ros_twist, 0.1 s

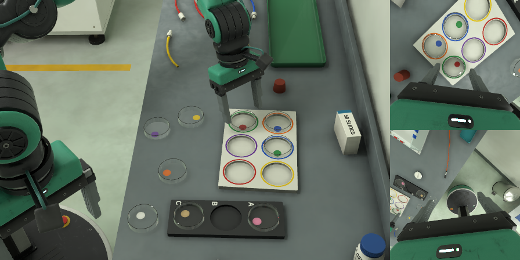R 577 25 1125, 0 0 -100, 0 -100 0, 110. L 391 548 867, 25 -4 -97, -16 -99 0, 74. Camera 999 -64 1685, -55 43 -71, 66 75 -6

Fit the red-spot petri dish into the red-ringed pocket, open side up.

right_twist: {linear: {x: 0.000, y: 0.000, z: 0.000}, angular: {x: 0.00, y: 0.00, z: 0.00}}
right_gripper: {position: 0.110}
left_twist: {linear: {x: 0.006, y: 0.007, z: -0.045}, angular: {x: 0.00, y: 0.00, z: 0.00}}
left_gripper: {position: 0.074}
